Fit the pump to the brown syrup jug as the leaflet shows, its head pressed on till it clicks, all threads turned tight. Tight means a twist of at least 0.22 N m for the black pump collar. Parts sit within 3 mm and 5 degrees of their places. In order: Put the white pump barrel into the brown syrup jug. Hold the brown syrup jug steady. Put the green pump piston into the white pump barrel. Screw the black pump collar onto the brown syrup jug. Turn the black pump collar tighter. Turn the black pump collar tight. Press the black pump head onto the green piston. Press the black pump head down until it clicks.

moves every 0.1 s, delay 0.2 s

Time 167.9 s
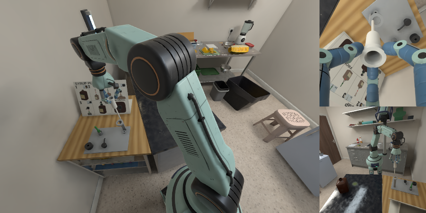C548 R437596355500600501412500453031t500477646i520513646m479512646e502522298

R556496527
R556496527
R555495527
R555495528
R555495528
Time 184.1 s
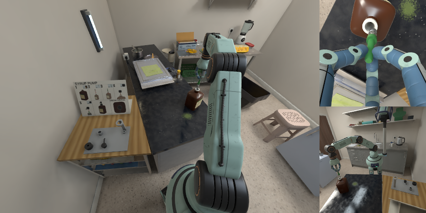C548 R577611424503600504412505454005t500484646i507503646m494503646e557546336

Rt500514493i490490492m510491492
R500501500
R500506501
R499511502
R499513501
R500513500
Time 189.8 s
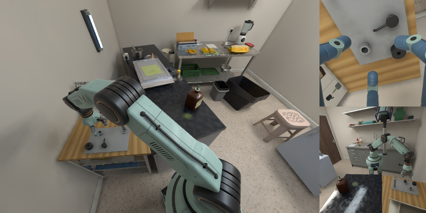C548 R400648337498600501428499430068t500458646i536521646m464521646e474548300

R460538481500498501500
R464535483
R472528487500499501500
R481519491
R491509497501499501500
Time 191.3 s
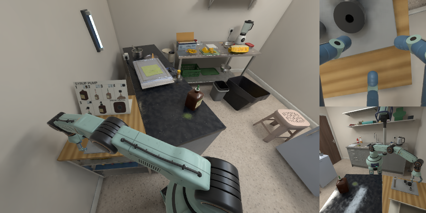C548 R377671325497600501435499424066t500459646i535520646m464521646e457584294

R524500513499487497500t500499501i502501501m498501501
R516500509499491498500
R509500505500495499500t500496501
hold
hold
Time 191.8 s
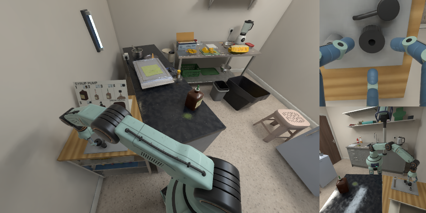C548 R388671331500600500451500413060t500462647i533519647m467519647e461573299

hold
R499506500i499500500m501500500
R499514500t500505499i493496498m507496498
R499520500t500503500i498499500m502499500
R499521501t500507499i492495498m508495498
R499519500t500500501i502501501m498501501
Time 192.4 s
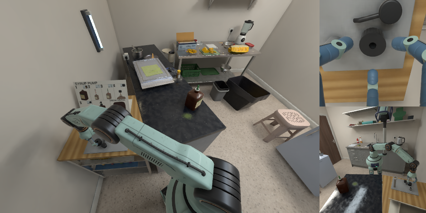C548 R388674331500600500452500412059t500462646i532519647m468518647e461575299

R499515500
R500509500
Rt500499500
hold
hold
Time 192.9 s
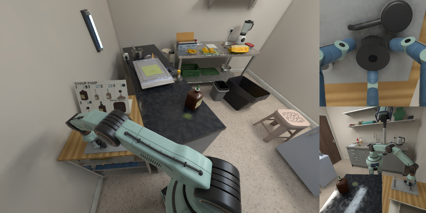C548 R388682331500600500452500413055t500464647i530518647m469518647e459581299

Rt500505500i495497500m505497500
hold
Rt500505500
Rt500505500i495497500m505497500
Rt500505500i495497500m505497500
Rt500501500i499499500m501499500
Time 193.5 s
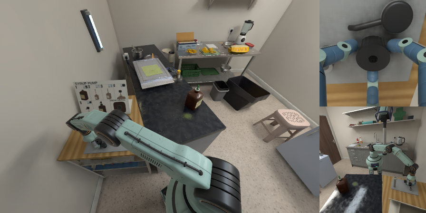C548 R388683331500600500452500413045t500470647i526515647m474515647e459581299

Rt500507497i491495496m509495496
Rt500514494i483490492m517490492
Rt500519492i477487488m523487488
Ri478487489m522488489
Rt500517493
Rm521488490
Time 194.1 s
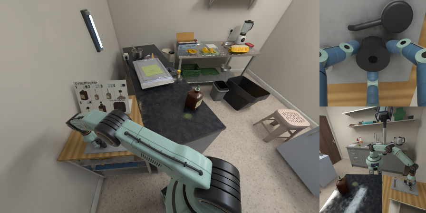C548 R388683331500600500452500413041t500472646i524515646m476514646e459581299

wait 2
R500490500
R502478501
R509464504
R518454508
R524447512
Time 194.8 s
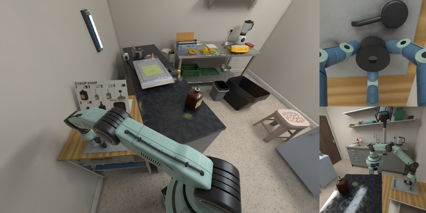C548 R389676332500600500452500412041t500472646i524515646m476514646e460578299

R527447514
R532450516499499499500
R539457519
R546468523
R551479525
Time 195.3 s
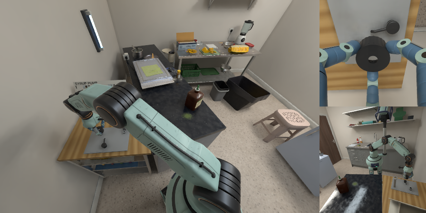C548 R403649339499600500452500412041t500472646i524515646m476514646e472552301

R554487527
R555490527500499499500
R555492527
R555492527i479486490
R555492528
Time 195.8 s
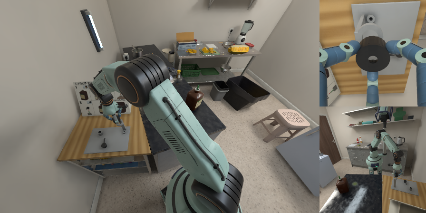C548 R435639354500600500453499412041t500472646i524515646m476514646e493533305

R555491528
R556491528500499499500
R555492527
R555493527
R555492527
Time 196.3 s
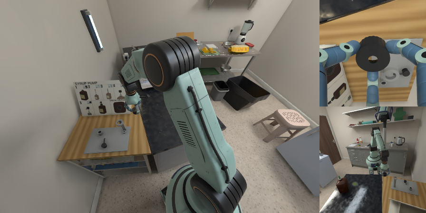C548 R465634369500600499454499411041t500472646i525514646m476514646e508526309

R554492527501499500500
R554491528
R555492528
R555492528500500499500
R554492527
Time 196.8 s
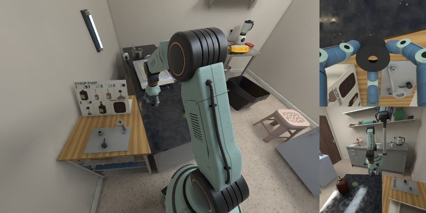C548 R492630383499600500455500411041t500472646i525514646m476514646e520523312

R554492527500499499500
R554492527
R555492527
R555492527
R555492528
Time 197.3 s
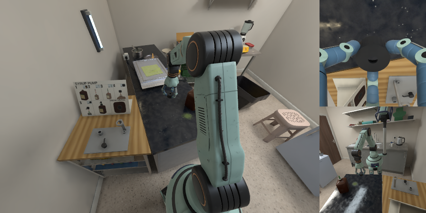C548 R522626397500600499456499410041t500472646i525514646m476514646e532525318

R555492528500499499500
R554492527
R555493527
R554495528
R552497527501499500500
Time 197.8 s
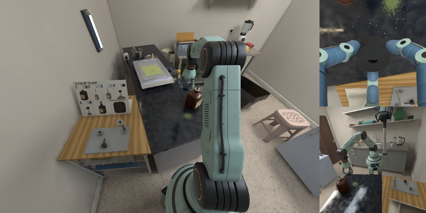C548 R553621412500600499457499410041t500472646i525514646m476514646e544533328

R548498524
R538499519
R526500513i479485489m521489490
R512500506
hold
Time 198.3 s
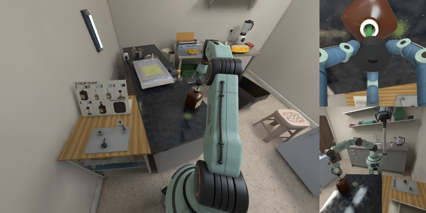C548 R578620424499600499457499410041t500472646i525514646m476514646e558550339

hold
hold
R499508502
R498515503
R499520502
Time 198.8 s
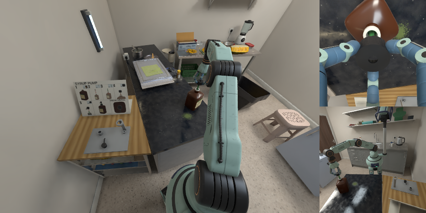C548 R580621425500600500457500410041t500472646i525514646m476514646e560554341

R500520500
R500518500
R500515500
R500514500
R500514500
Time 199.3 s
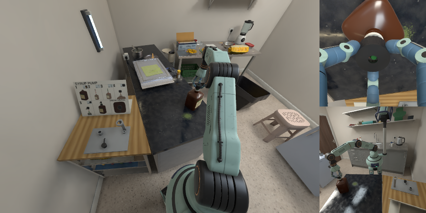C548 R579630426500600500457500410041t500472646i525514646m476514646e560556342

R500515500
R500514500
R500508500
Ri478487489m520487490
hold
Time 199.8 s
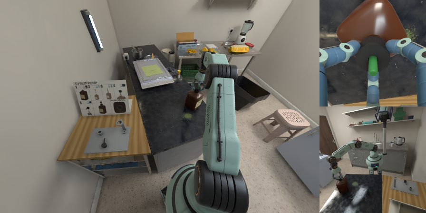C548 R579637426500600500457499410040t500472646i525514646m477515646e560557343

hold
R500502502500522500500
R500502502500543500500
R501502502500551500500
R501502502500552500500
R501501502500553500500
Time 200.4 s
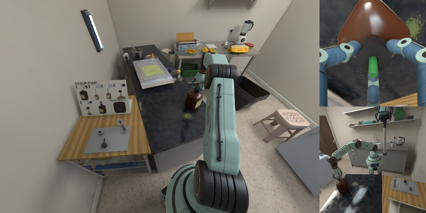C548 R579638426500600500425500434041t500472646i526515646m477515646e560558343

R501501502500553500500
R501502502500553500500t500516494m518486491
R501502501500553500500
R501501501500553500500
R501501501500552500500
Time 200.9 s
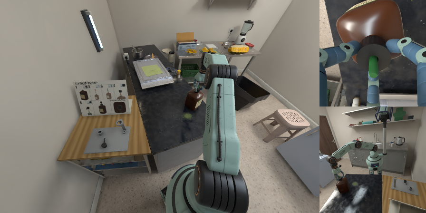C548 R580638426500600500403500525040t500472646i526514646m477515646e560558343

R501502501500552500500
R501502501500553500500i476488489
R501501501500553500500
R501501501500552500500
R501501501500552500500
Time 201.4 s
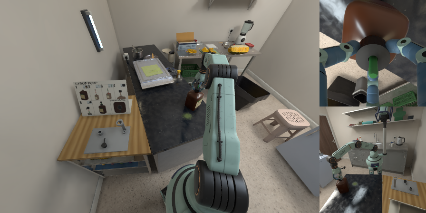C548 R580638426500600500467500595041t500472646i526514646m477514646e560558343

R500501500501553500500
R500501500501553500500
R500501500500553500500
R500502501500551500500
R500501501500552500500
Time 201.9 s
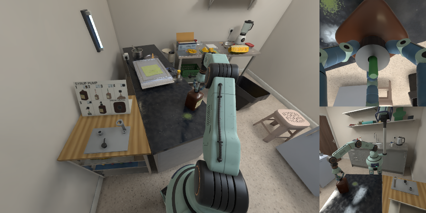C548 R580638425500600501561500580041t500471646i525514646m476513646e560556342

R500501500500552500500
R500501501500552500500
R499501501500552500500
R499501501500552500500i479487489m521489490
R499501501500552500500
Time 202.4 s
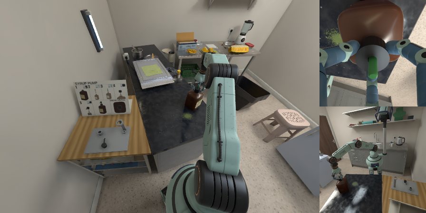C548 R579638425500600500600500494041t500471646i524515646m475513646e560557342

R499501501500552500500
R499501501500552500500
R499501502500551500500
R499501502500552500500i479485489
R500501502500549500500
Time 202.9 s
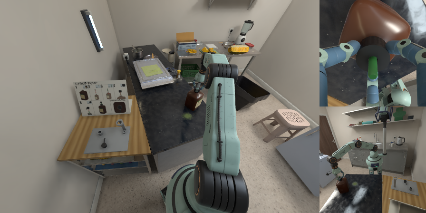C548 R579638425500600500543500410041t500472646i524515646m476514646e560557343

R500501502500530500500
R500501502500511500500
hold
hold
R500500502t500512495i484489492m516490493
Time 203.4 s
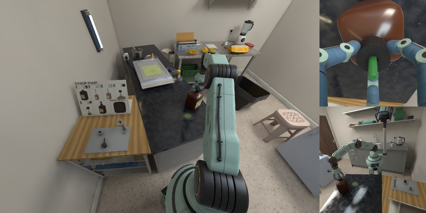C548 R579638426500600500497500400041t500472646i525515646m476514646e560557343

R500499502500499500500t500504499i494496498m506497498
R500499502500496500500t500499500i501500500m499500500
R500499501500491500500t500496500i502501500m497501500
R500499501500474500500t500494500i504501500m496502500
R500499501501457500500t500493500i506502500m494503500
R500500500501450500500m494503500
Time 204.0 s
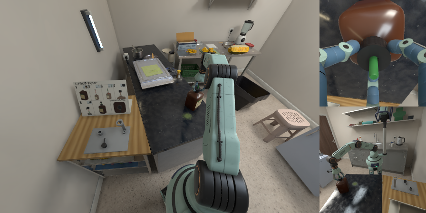C548 R579638426500600500508500400046t500470646i527517646m473516646e560558343

R500500499500449500500i503501500m497502500
R500500500500448500500
R500500500500448500500
R500500500500449500500
R500500500500450500500
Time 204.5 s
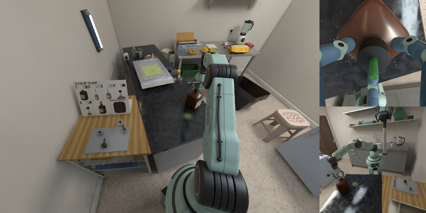C548 R579638426500600500585500448058t500464646i532518647m468519647e560557343

R501500500500449500500
R501500500500448500500
R500500500500448500500
R500500500500449500500
R500500500500450500500
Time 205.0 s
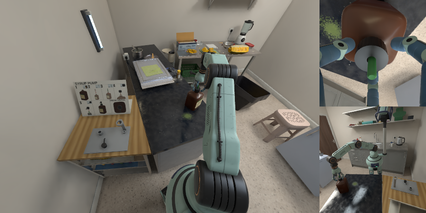C548 R579638426500600500591500541058t500464646i532518646m468519647e560557343

R500500500500449500500
R500500500500448500500
R500500500500449500500
R500500500500450500500
R501500500500449500500
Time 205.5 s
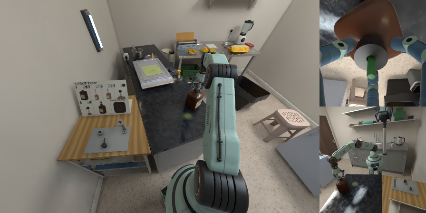C548 R579638426500600500518500598058t500464646i532518646m468519647e560557342

R501500500500449500500
R500500500500452500500
R500500500500470500500
R500500500500489500500
hold
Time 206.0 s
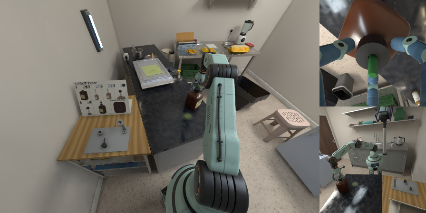C548 R580638426500600500432500573058t500464646i532518646m468519647e560557342

hold
Rt500504500i496498500m504497500
hold
Rt500504500i496498500m504497500
Rt500504500i496498500m504497500
Rt500504500i496498500m504498500
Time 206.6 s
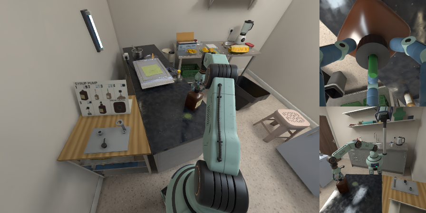C548 R580638426500600500431500572052t500467646i530517646m471517647e560557342

Rt500504500i496498500m504498500
Rt500499500i501500500m504498500
Rt500498500i501500500m504498500
Rt500501500i498499500m501500500
Rt500509498i489494497m508495497
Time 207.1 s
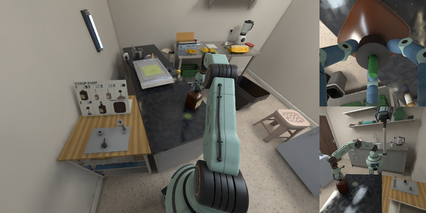C548 R580638426500600500431500572045t500468647i528516647m476514647e560557342

Rt500515495i481489492m516491492
Rt500519493i477486489m522487488
R500500500500504500500
R500500500500522500500m521488489
R500500499500541500500
R499500500500550500500i478487489
R499500500500551500500
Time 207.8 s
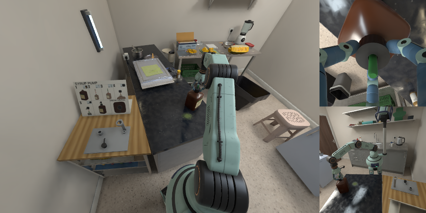C548 R580638426500600500441500581040t500471646i525515646m478513646e560557342

R499500500500552500500
R499500500500552500500
R499500501500552500500
R499500501500552500500
R498500501500552500500
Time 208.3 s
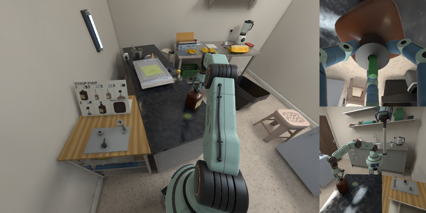C548 R580638425500600500542500591040t500471646i525515646m477512646e560557343

R498500502501552500500i479487490m521490490
R499500502501551500500
R499500502500552500500
R499501503500552500500
R499501503501552500500
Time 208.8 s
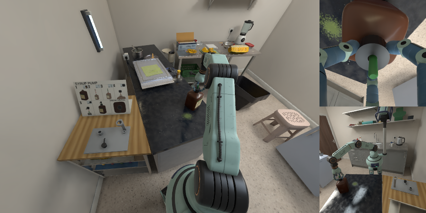C548 R580638425500600500597500526040t500471646i524515646m477513646e560557343

R500501503501552500500i481486490
R500501503500552500500
R500501503500552499500
R501501503500552499500
R501501502500552500500
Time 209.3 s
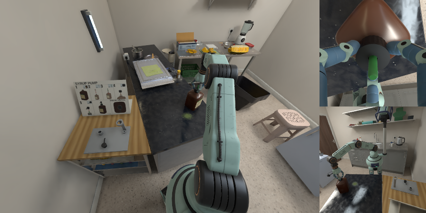C548 R579639425500600500575500434040t500472646i524516646m477513646e560557343

R501501502501548500500
R502501502501530499500i480484490m523488489
hold
R502501502500501500500m522489490
hold
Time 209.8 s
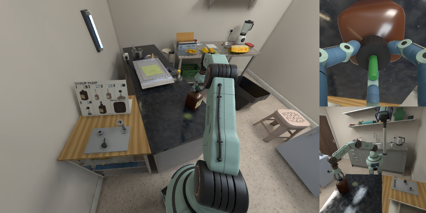C548 R579639425500600500499500400040t500472646i525516646m477514646e560557343

hold
R502499501t500512496i485488493m517491493
R502498501t500504499i495496498m506497498
R502498502500497500500t500499500i501501500m499501500
R502499502500491500500t500497500i503501500m497502500
R502499501501474500500t500495500i504502500m496502500
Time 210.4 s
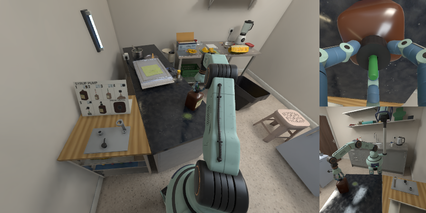C548 R579639425500600500499500400042t500471646i525517646m476515647e560558343

R501499500501457500500t500494500i506501500m494503500
R500500500500450499500i504500500m495503499
R500500500500449499500t500497500
R500500500500449500500m499500500
R500500500500449500500
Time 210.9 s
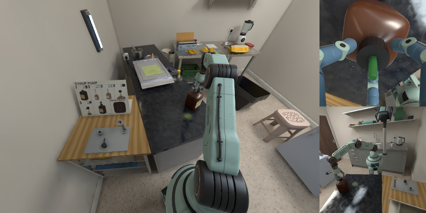C548 R579638426501600500560500420056t500465646i531518647m469518646e559557343

R500500500500449500500
R500500500500448500500
R500500500500449500500
R500500500500449500500
R500500500500449500500
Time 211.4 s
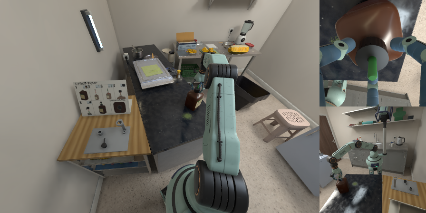C548 R579638426501600500600499495056t500464646i531518647m468518647e560557342

R500500500500449500500
R500500500500450500500
R500500500500449500500
R500500500500448500500
R500500500500449500500
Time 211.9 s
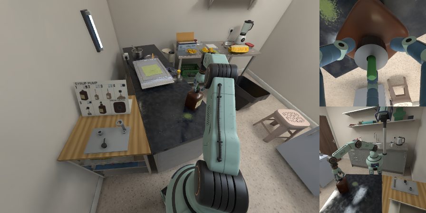C548 R579638426500600501562499579056t500464646i531518647m469518647e560557342

R500500500499449500500
R500500500499449500500
R500500500500449500500
R500500500501452500500
R500500500500471500500
